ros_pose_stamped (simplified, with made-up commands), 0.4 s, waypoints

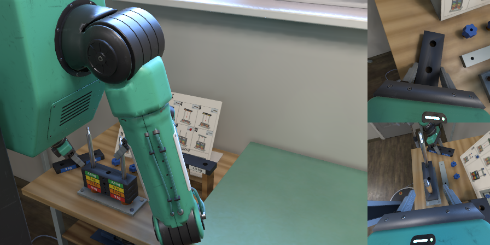R 396 30 238, 1 65 -76, 100 -1 1, 74. L 511 373 18, 43 -25 -87, -50 -87 0, 56. Base. Camera -443 -647 920, 77 42 -48, 48 -88 -1
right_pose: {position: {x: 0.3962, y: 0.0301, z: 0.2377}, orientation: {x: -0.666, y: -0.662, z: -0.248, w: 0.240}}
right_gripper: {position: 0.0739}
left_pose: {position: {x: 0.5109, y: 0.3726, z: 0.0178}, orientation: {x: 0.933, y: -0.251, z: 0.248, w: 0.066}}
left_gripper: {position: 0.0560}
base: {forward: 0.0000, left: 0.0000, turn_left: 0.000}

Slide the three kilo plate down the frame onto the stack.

right_pose: {position: {x: 0.3967, y: 0.0305, z: 0.2375}, orientation: {x: -0.666, y: -0.662, z: -0.248, w: 0.240}}
left_pose: {position: {x: 0.5105, y: 0.3731, z: 0.0301}, orientation: {x: 0.924, y: -0.277, z: 0.260, w: 0.035}}
left_gripper: {position: 0.0459}
